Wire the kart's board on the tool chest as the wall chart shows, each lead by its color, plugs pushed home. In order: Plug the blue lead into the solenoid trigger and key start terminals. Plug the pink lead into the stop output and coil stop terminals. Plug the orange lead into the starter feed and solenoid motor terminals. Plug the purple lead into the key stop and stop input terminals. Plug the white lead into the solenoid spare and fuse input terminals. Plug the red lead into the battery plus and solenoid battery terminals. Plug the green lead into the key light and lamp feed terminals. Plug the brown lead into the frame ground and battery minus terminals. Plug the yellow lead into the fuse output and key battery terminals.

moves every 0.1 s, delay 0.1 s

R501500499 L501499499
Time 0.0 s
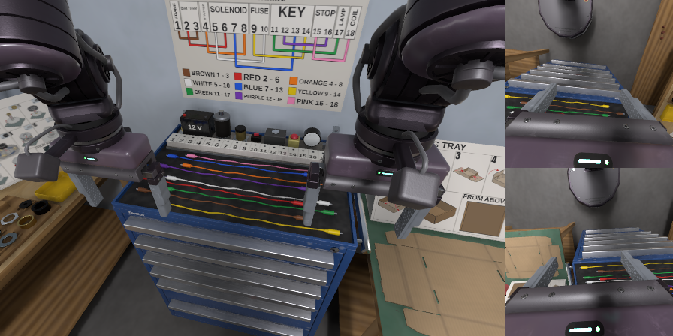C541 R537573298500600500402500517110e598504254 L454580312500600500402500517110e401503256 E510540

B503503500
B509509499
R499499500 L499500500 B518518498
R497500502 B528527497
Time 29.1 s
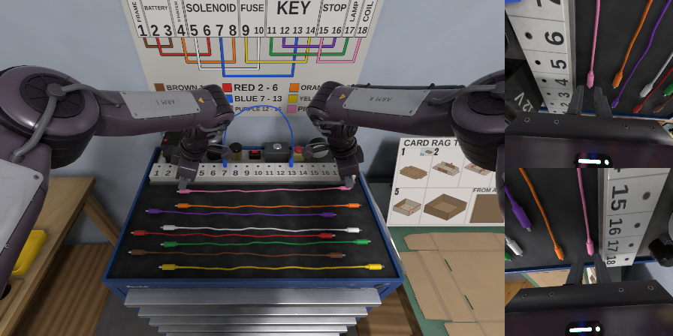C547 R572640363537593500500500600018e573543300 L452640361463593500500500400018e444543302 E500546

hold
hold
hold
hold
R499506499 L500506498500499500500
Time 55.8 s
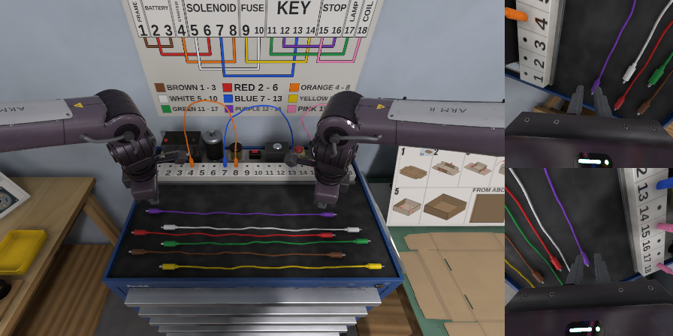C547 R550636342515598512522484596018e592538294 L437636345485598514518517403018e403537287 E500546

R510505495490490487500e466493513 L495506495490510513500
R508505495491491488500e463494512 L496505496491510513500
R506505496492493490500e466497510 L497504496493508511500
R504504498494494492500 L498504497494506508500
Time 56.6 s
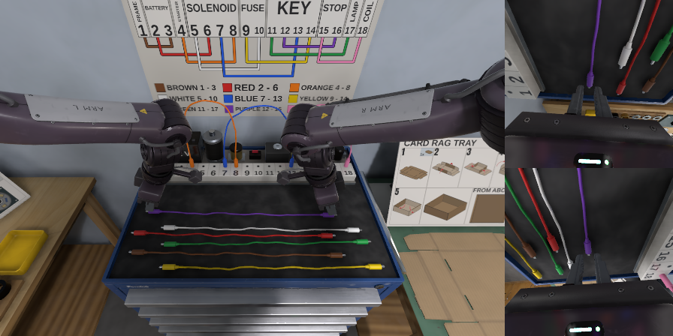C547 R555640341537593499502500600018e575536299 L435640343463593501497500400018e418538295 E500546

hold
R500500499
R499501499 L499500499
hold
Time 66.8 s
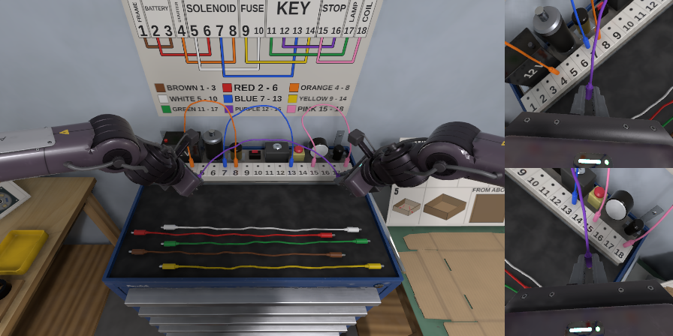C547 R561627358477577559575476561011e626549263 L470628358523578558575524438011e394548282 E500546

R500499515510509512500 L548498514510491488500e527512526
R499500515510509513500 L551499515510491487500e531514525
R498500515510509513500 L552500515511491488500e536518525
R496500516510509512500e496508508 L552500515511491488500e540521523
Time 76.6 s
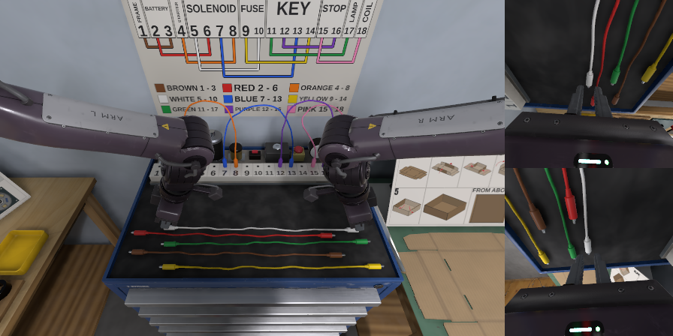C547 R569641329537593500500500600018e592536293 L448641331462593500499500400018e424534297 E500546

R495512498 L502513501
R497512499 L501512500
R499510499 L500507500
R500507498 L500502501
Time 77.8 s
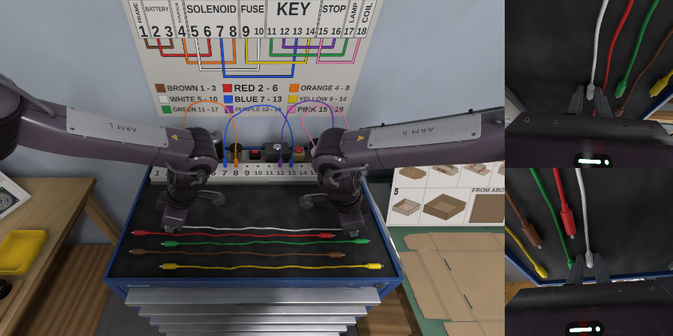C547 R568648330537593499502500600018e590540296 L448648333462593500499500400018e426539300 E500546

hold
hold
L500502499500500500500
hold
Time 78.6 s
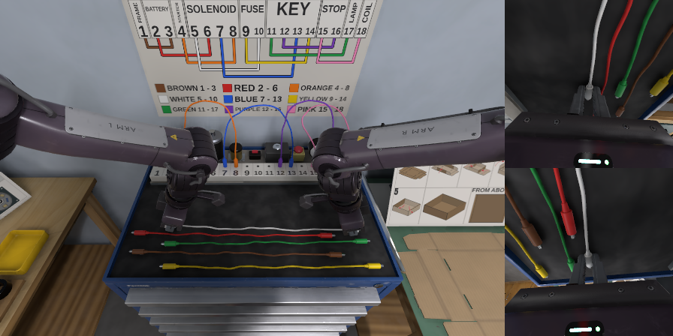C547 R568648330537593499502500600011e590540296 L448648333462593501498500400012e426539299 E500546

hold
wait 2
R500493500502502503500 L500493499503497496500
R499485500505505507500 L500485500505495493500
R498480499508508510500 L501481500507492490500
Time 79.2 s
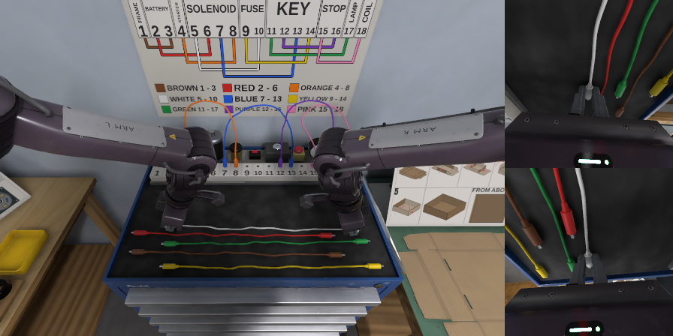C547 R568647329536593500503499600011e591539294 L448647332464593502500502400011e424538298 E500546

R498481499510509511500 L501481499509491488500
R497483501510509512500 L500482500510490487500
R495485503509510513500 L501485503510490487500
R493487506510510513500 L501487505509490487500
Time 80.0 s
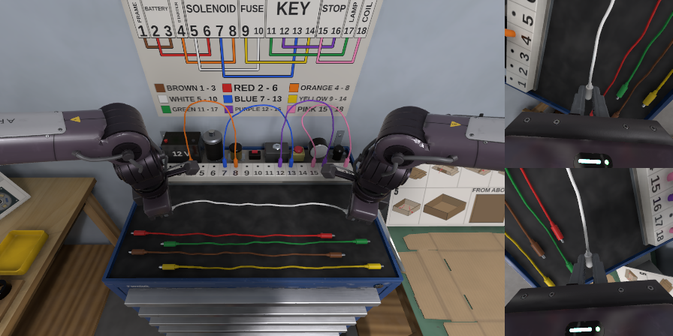C547 R563633334502597524537477590011e616539274 L449633337498597524535523409011e393538279 E500546

R485491513510510513500 L502492512510491487500e483508483
R483493516510509512500 L502493514510490487500e485509484
R482494517510509512500 L502493515510490487500e486512485
R481494518510509513500 L502494516510491487500
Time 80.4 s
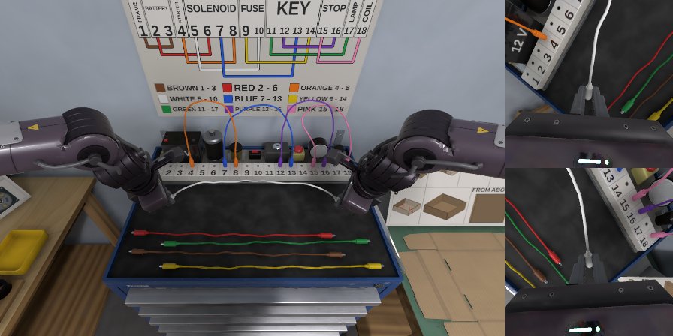C547 R556630341489591539554473580011e619542271 L450630343512591540553528420011e386542271 E500546

R480495519510509513500 L502494517510491487500
R478496519510509513500 L504496518510490487500
R476496520510509513500 L505496519510490487500
R473497521510510513500e491508514 L506497519510490487500
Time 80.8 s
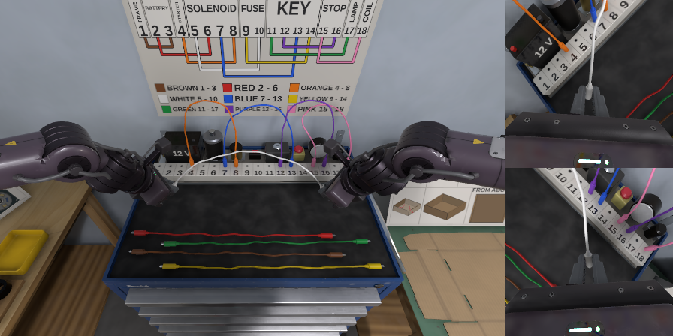C547 R547628350478581554570474567011e620546272 L451628352522581555569527433011e382548266 E500546

R470497521510510512500e487507518 L507497520510490487500
R467498521510509512500e485509519 L509498520510491487500
R466499521511509513500 L510499520510491487500
R465500521511509513500 L512499519510490487500
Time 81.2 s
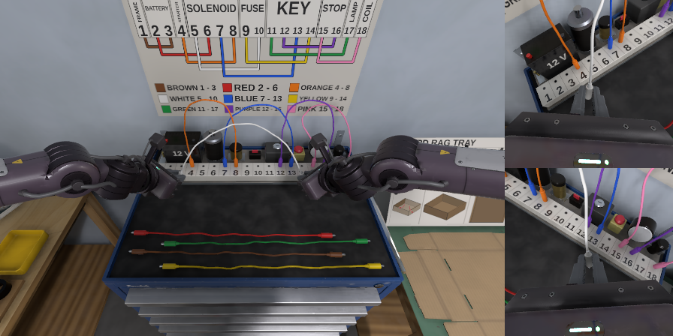C547 R533627360473567569583480552011e614550280 L455627361527567569583521448011e382552267 E500546

R465500520510510513500 L513500518510490487500
R465500519510510512500 L514501518510491488500
R465501518511509512500 L514501517510491488500
R467502517511509513500 L514502516510490487500
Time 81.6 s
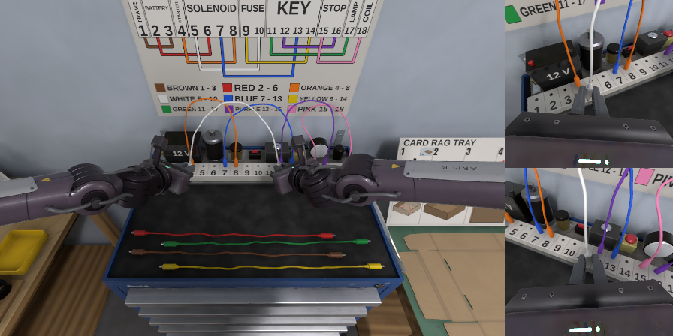C547 R520627369473553580592489538011e606557288 L459628369527553581592512462011e384557271 E500546

R471503516510508512500e467517519 L512503516509490488500
R481504515506505507500 L509504515506494493500e516511518
R492505514 L505504514e513504514
R498505513 L502505513
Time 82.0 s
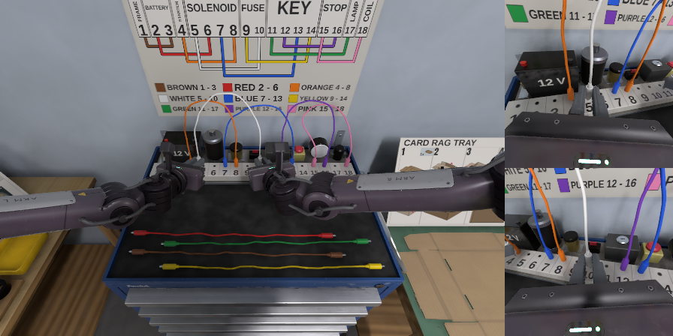C547 R508629376476538589597500526011e594564295 L464629376523538589597500475011e390563277 E500546

R500506511 L501505510
R501504505 L501503505
R501500501
hold
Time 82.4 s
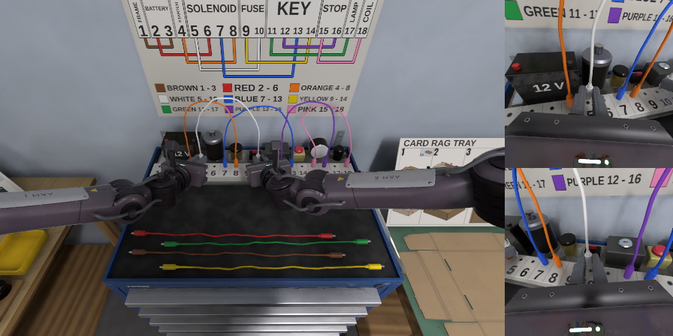C547 R507632381476538589597500526011e590565296 L464632381523538590597500475011e393565280 E500546

L501499498
hold
hold
hold
R502499498
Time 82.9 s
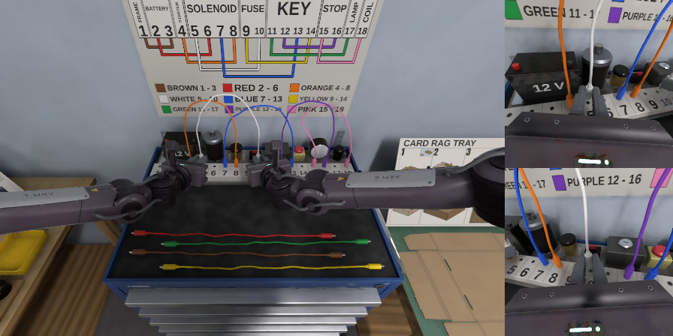C547 R507632381476538589597500526011e590565296 L464632381523538590597500475011e393565280 E500546

hold
R501499499
hold
L501499499
R501501499 L501501499
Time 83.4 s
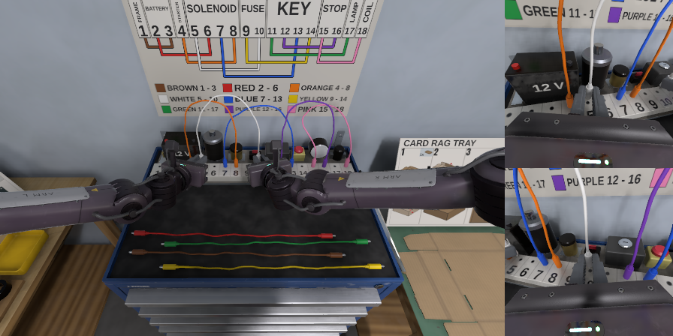C547 R507632381476538589597500526011e590565296 L465632381523538590597500475011e393565280 E500546

R501503498 L501503498
R501504498 L501504498
R501504499 L501504499
R501506499 L501505499
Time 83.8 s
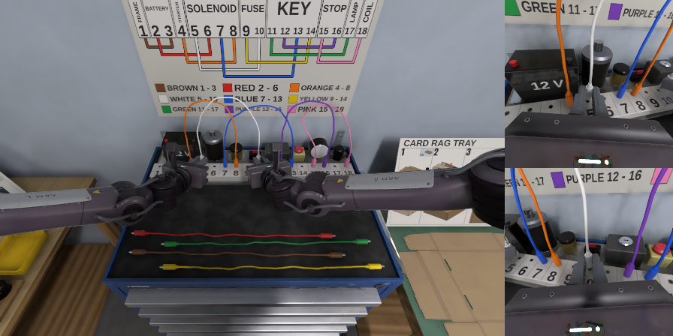C547 R507633381476538589597500526011e590566296 L465634381523538590597500475011e394565281 E500546

R501508498 L501507498
R500510498 L500511498
R501516499500500500500 L501516499
R501517499 L501517499
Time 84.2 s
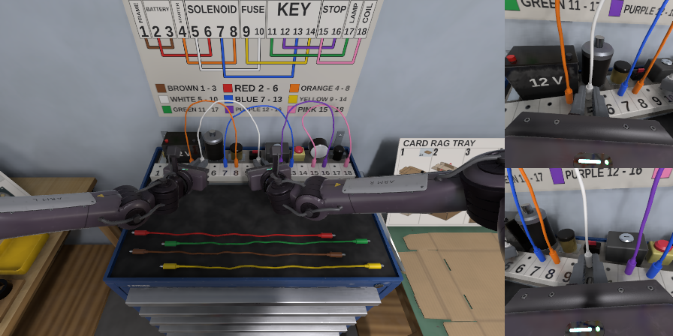C547 R507636383476536590597501526011e588568298 L465636382523536591597500475011e395568283 E500546

R500516499 L501516499
L501512499
L501512499497501501500
hold
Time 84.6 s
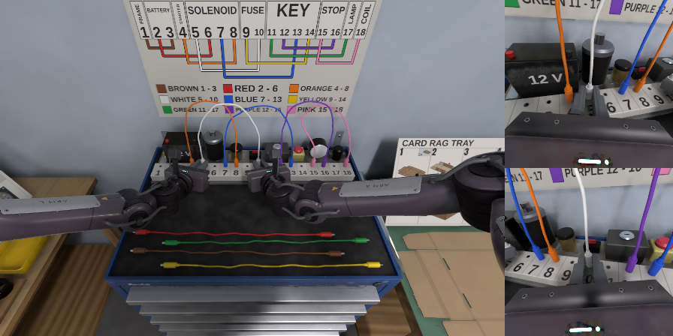C547 R507637384476535591597501526011e587569299 L465637383523535591597500475011e396569285 E500546

hold
hold
hold
hold
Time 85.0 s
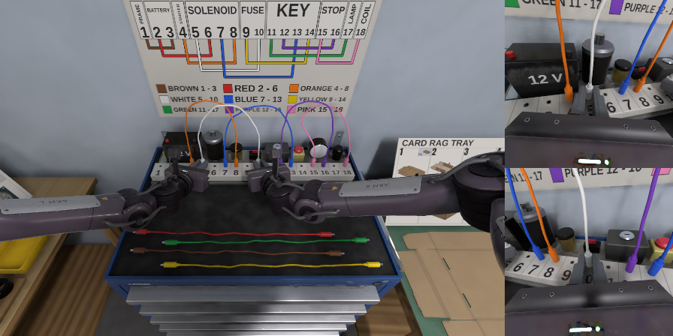C547 R507637384476535591597501526011e587569299 L465637383523535591597500475011e396569285 E500546

hold
hold
R501504499 L501505499
R501498499 L501498499
R501497499 L501497499
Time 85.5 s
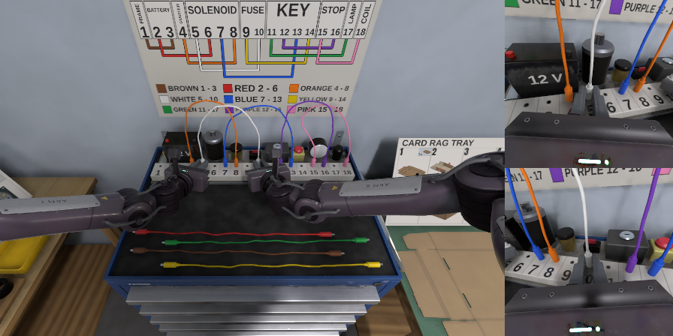C547 R507637383476536590597500526011e589568298 L465637382524537590597500475011e395568283 E500546

R501496499
hold
hold
hold
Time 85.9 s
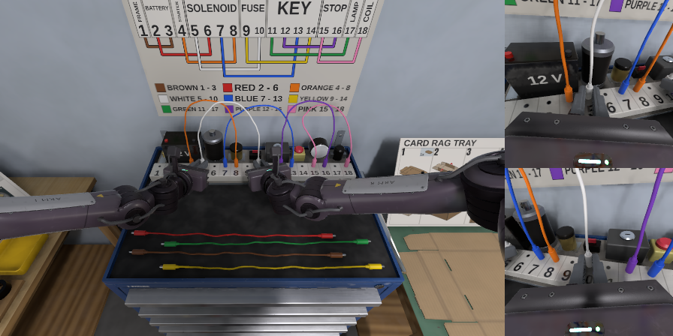C547 R507637381476538589596500526011e589568296 L465637381524538589597500474011e395567281 E500546

hold
R501498499 L501498499
R501499499501500500510 L501500499501500500510
R501500499501500500507 L501500499501500500507
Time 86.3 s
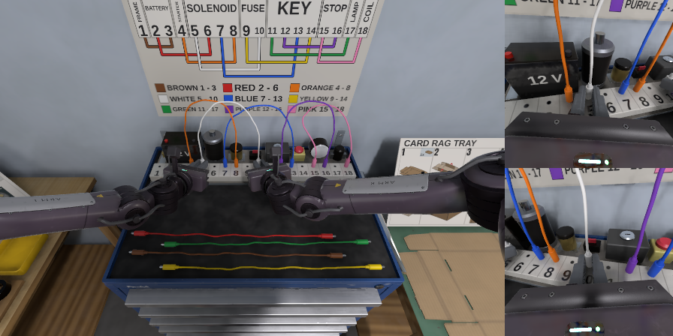C547 R507637381476538589596500526011e589568296 L465637381524538590597500474011e395567281 E500546

hold
hold
hold
hold
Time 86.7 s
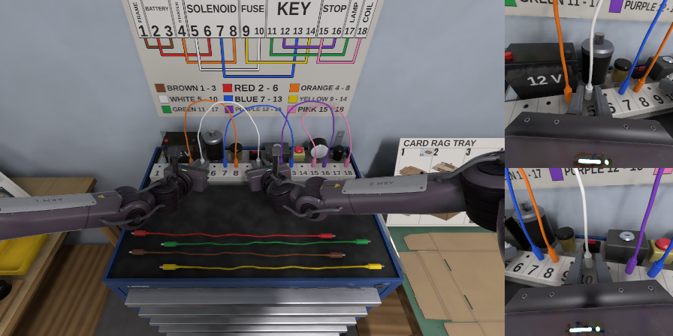C547 R507637382476538589597500526018e589568297 L465637381524537590597500474018e395567281 E500546

R501500496 L500499497
R503496488 L498495489
R506491481500500499500 L496491481
R507490478497497496500 L494490478497503504500e488486490
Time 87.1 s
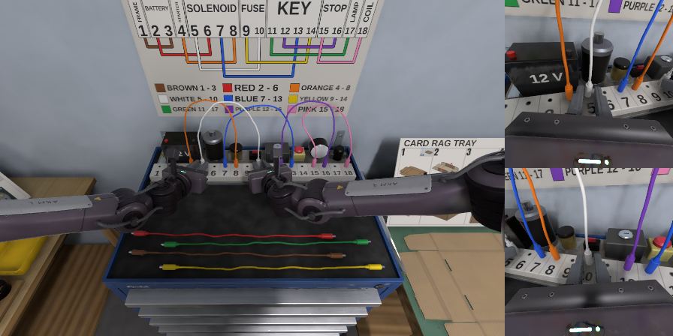C547 R508635377476538589596500526018e591566295 L464635377524538590597500474018e392566278 E500546

R507491478493494492500 L495490478493507509500e488481490
R508492479491491489500 L494491479491509512500
R510493479490490487500 L493493479490510513500
R512494479490490487500e511481493 L492494480490510513500
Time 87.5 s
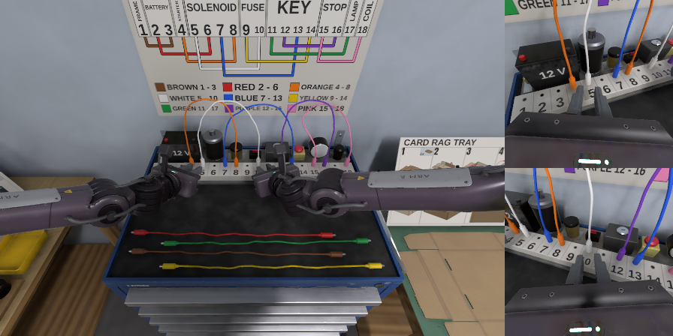C547 R511631370473550582593490537018e598561293 L461631369527550583593510464018e387559274 E500546

R513494479490491487500 L491494479490510513500
R514496478489491487500 L490495478490510513500
R515497477489490487500 L488497478490510513500
R518498477490490487500 L487498478490510513500
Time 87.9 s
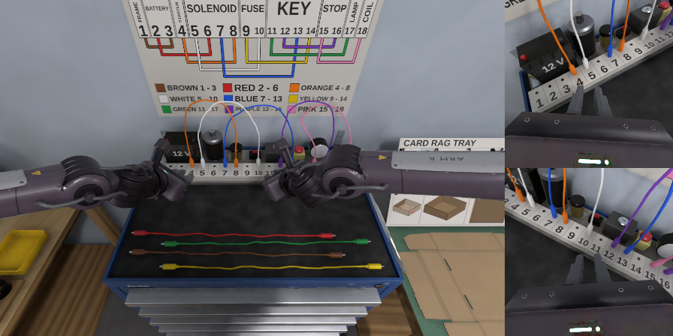C547 R517630360473567569583480552018e603554290 L457630360527566570583521448018e383553269 E500546

R519498476490490487500 L487498477489510513500
R520500476489490487500 L486500477489510514500
R521501476489491487500 L485501477490510514500
R522502476490491487500 L484502477490510513500
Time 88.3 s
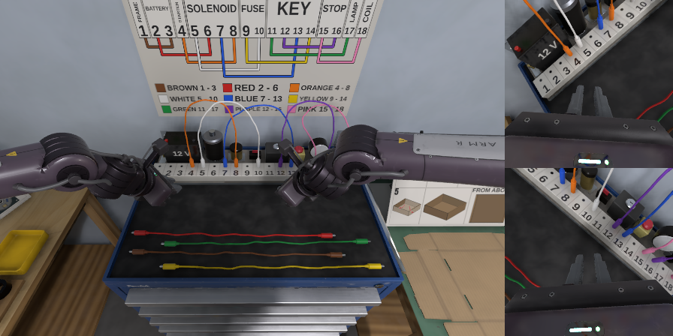C547 R526630349479583552568473569018e606546286 L450630349521582553567528431018e382547266 E500546

R521503476490490487500 L484503478490510513500
R521504477489490487500 L484504478490510513500
R521505478489490487500e493489503 L485505479490510514500
R520505480490490487500e492490504 L485506480490510514500
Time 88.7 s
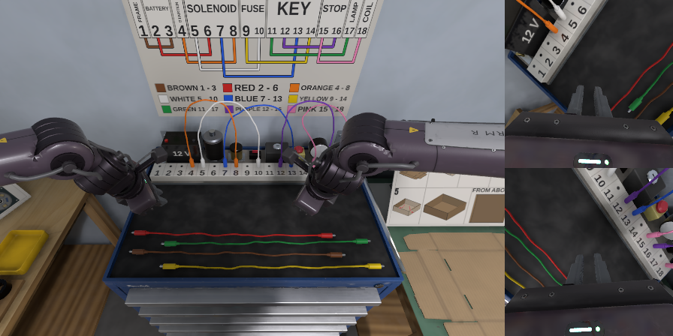C547 R535631339490593536550473582018e606542286 L442632340510592537549528418018e383544267 E500546

R519506481490491487500e490491506 L486506482490510513500
R518507481490491487500 L486506483489509513500
R517506483490490487500 L487506484490509513500e517488519
R515506485490490487500 L489506486490510513500
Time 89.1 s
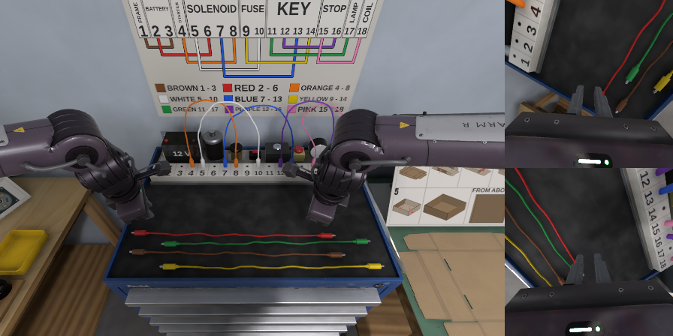C547 R543634331504598521532478592018e602538288 L436635333496597522531522408018e388539272 E500546

R514507487490490487500 L490506487490510514500
R511507489490490487500e471489514 L492507490490510514500
R509506491490491487500e467487514 L493507491490510513500
R508505493490491487500e464491514 L493506493490510513500
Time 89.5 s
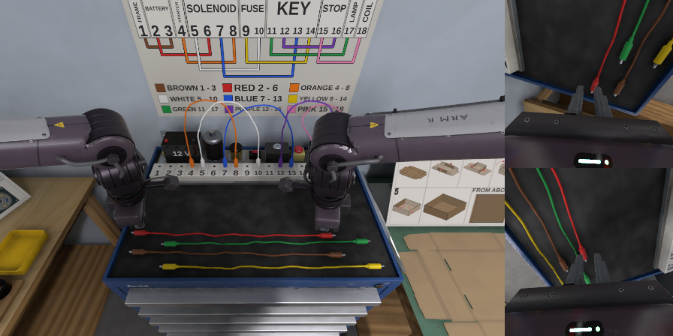C547 R548637327519598510517487598018e594536292 L433637329480598510515513402018e394537279 E500546

R506505494491491487500e461492513 L495505494491510513500
R505505496493492489500e465496511 L497504496493508510500
R503504497494494492500 L498504497494506508500
R502502497
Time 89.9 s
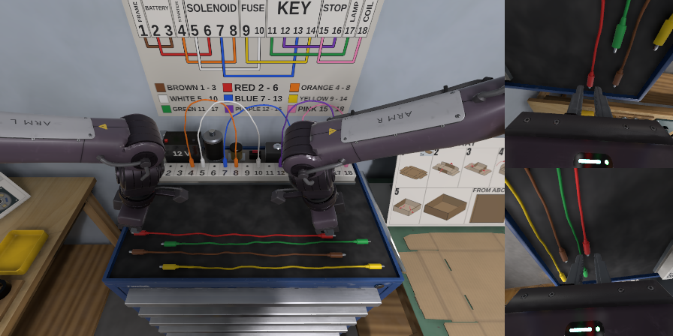C547 R550640325536593501503498600018e580532297 L430640327465594502500502400018e404536287 E500546

R501501498499499499500 L501500498
hold
hold
R500506500 L501506499
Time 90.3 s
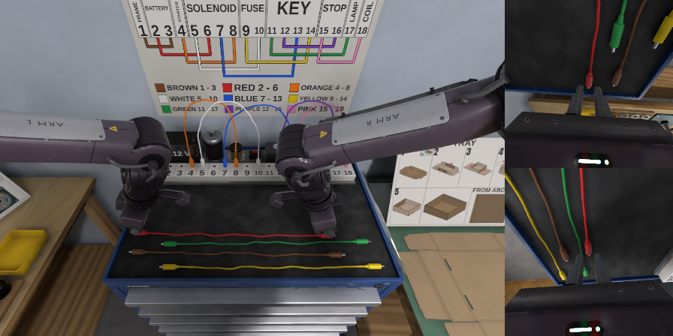C547 R550640325538593500501500600018e577532298 L430640327463593501499500400018e407536289 E500546

R500513500 L501512499
R500514500 L501513498
R501510500 L501511499
R501504501 L501508499
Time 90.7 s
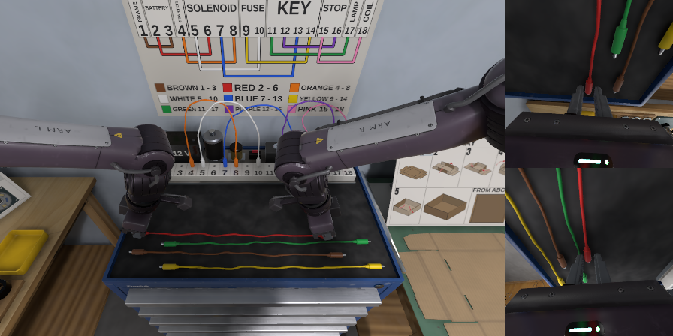C547 R550646325538593500501500600018e575536299 L431646327463593501499500400018e408539290 E500546

R501501502 L500506498
R500502502 L500504498
R500505500 L500503499
R501505499
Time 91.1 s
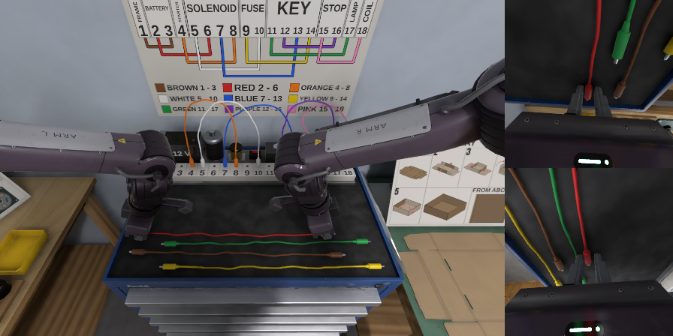C547 R550647327538593500501500600018e575537300 L431648327463593501499500400018e408540291 E500546

R501504499
hold
R500501500500500500482 L500501499500500500482
hold
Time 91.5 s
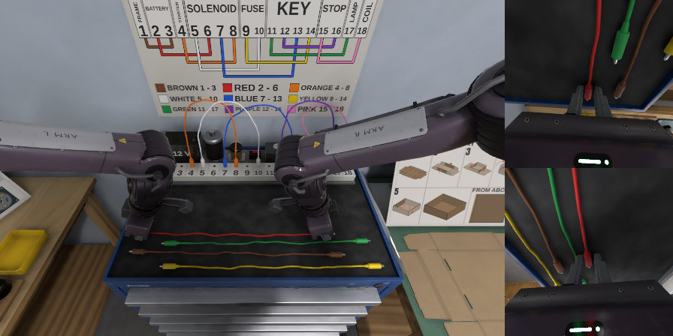C547 R550648327538593500501500600018e575538300 L430648327463593501499500400018e408540292 E500546

hold
hold
R500501499
hold
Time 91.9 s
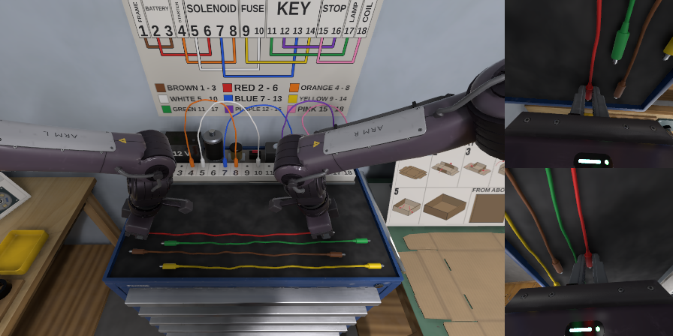C547 R550648327538593500501500600011e574538300 L430648327463593501499500400011e408540292 E500546

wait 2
R500493498502503504500 L500493499503498497500
R500485499505505507500 L500485500505495493500
R499480499508507510500 L501480500507492490500
R498481499509509512500 L502481499509490489500
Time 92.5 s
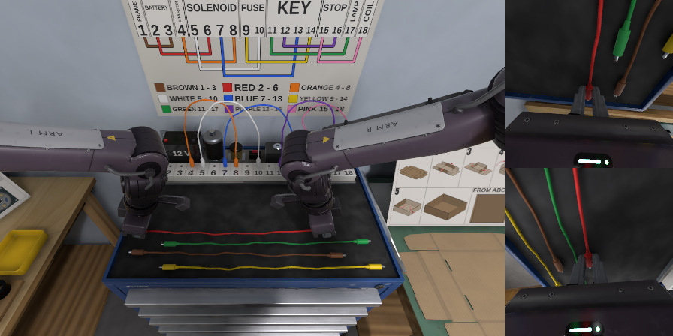C547 R550644327531595503506495600011e583534296 L431644327469595504504505400011e401538285 E500546

R497483502509509513500 L501483501510490488500
R497485504509509513500 L501484504510491487500
R494487506509510513500 L501486506509490487500
R492488508510510513500 L502488508509490487500
